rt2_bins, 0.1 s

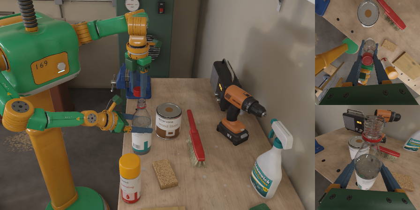R 407 180 1009, 28 84 -46, 95 -31 0, 68. L 393 165 1159, 0 0 -100, 100 2 0, 33. Camera 944 -365 1665, -53 61 -59, 74 67 3

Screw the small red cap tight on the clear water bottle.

0 128 128 128 128 128 128 54 129 127 128 128 129 150 177
